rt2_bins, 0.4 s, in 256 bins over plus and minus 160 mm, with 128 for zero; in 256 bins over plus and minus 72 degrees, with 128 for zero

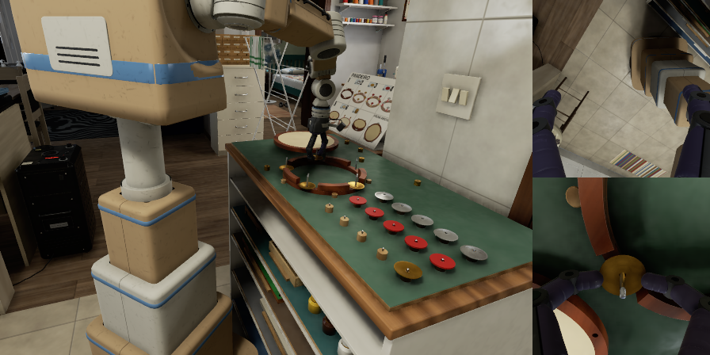R 482 -295 911, 0 0 -100, -99 11 0, 36, tips 0 -25 130, 0 27 131. L 293 341 1243, 0 0 -100, 0 -100 0, 126, tips 0 75 146, 0 -74 147. Base. Camera -533 -633 1290, 81 43 -40, 47 -88 3

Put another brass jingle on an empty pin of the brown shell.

0 128 129 125 128 128 128 213 128 128 128 128 128 128 128 128 128 128 128 128 0 128 128 128 128 128 128 128 128 128
